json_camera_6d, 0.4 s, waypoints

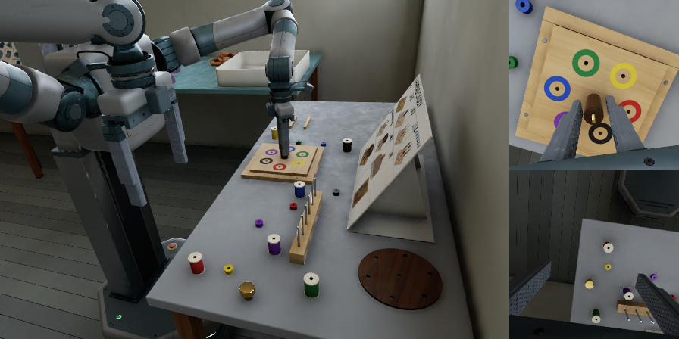R -165 11 620, 10 86 50, 33 -50 80, 128. L 96 -68 1153, 9 86 50, 15 48 -86, 36. Base. Camera 583, -10 -86 -50
{"right": {"position": [-0.165, 0.011, 0.620], "rotation": [-0.941, -0.086, 0.328, 0.325, -0.504, 0.800], "gripper": 0.128}, "left": {"position": [0.096, -0.068, 1.153], "rotation": [0.984, -0.156, 0.084, 0.150, 0.481, -0.864], "gripper": 0.036}, "base": [0.000, 0.000, 0.000]}

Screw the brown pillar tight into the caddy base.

{"right": {"position": [-0.165, 0.011, 0.620], "rotation": [-0.941, -0.085, 0.329, 0.325, -0.504, 0.800], "gripper": 0.128}, "left": {"position": [0.096, -0.068, 1.153], "rotation": [0.983, -0.159, 0.090, 0.157, 0.480, -0.863], "gripper": 0.000}, "base": [0.000, 0.000, -0.001]}
